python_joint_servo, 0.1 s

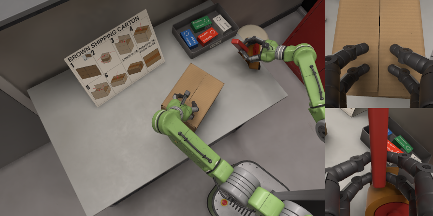R joints 31 -15 43 80 58 -73 41, 611 -355 1040, 84 13 -53, 36 -85 37, 16, tips 19 -16 144, 18 16 145, -18 15 145, -18 -16 145. L joints 0 23 41 40 80 -119 55, 641 37 1065, 8 -64 -77, -99 -13 0, 30, tips 18 23 146, 18 -23 147, -18 -23 147, -18 23 147. Torso joints 821. Base. Camera 489 394 2076, 20 -26 -94, -76 -65 2
right.servo_j([0.536, -0.256, 0.748, 1.390, 1.013, -1.280, 0.719])
right.gripper.move(0.016)
right.move_thumb(0.019, -0.016, 0.144)
right.move_index(0.018, 0.016, 0.145)
right.move_middle(-0.018, 0.015, 0.145)
right.move_ring(-0.018, -0.016, 0.145)
left.servo_j([0.001, 0.409, 0.721, 0.703, 1.404, -2.083, 0.968])
left.gripper.move(0.030)
left.move_thumb(0.018, 0.023, 0.146)
left.move_index(0.018, -0.023, 0.147)
left.move_middle(-0.018, -0.023, 0.147)
left.move_ring(-0.018, 0.023, 0.147)
torso.move(0.821)
base.move(0.000, 0.000, 0.000)

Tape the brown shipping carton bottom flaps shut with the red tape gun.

right.servo_j([0.527, -0.257, 0.727, 1.360, 1.099, -1.081, 0.890])
right.gripper.move(0.001)
right.move_thumb(0.018, 0.004, 0.135)
right.move_index(0.018, -0.015, 0.128)
right.move_middle(-0.018, -0.015, 0.128)
right.move_ring(-0.018, 0.015, 0.128)
left.servo_j([0.000, 0.410, 0.709, 0.701, 1.398, -2.073, 0.957])
left.move_index(0.018, -0.023, 0.146)
left.move_middle(-0.018, -0.022, 0.147)
left.move_ring(-0.018, 0.021, 0.147)
